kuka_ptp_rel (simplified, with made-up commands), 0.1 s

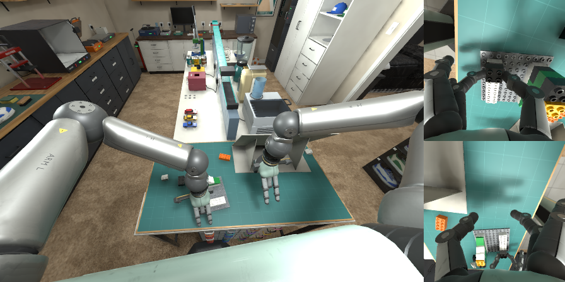R joints 107 55 -125 132 -68 -6 -22, 378 -266 134, 0 -1 -100, -100 -8 0, 59, tips 0 -39 145, 23 102 129, 0 38 146, -23 102 129. L joints 90 6 -117 116 -65 -11 22, 335 3 61, -1 0 -100, 100 8 -1, 24, tips 0 22 144, 23 -77 145, 0 -20 146, -23 -81 144. Torso joints 872. Base. Camera 132 -14 715, 64 -10 -76, -15 -99 0

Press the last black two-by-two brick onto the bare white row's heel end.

R: GRIP(60.1)
L: PTP_REL {A1 -0.01, A2 0.17, A3 0.07, A4 -0.02, A5 0.16, A6 0.07, A7 -0.23}
L: GRIP(9.6)
